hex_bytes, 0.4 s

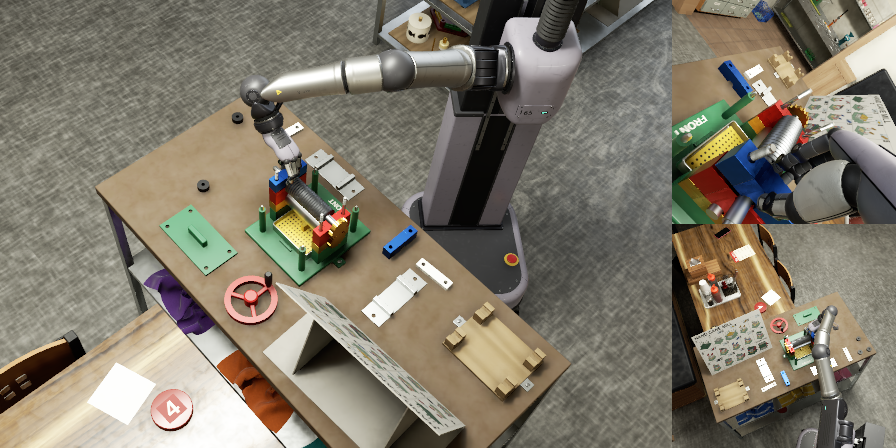R -22 1472 1098, -2 100 -7, 67 -3 -74, 19, tips 12 27 106, 19 58 108, 3 58 109, -11 69 102. Base. Camera 1646, 5 84 54, 100 -6 0

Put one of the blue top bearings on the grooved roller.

8027FF80A8008008009E18126518528118D38167FA90D833800800800800800800
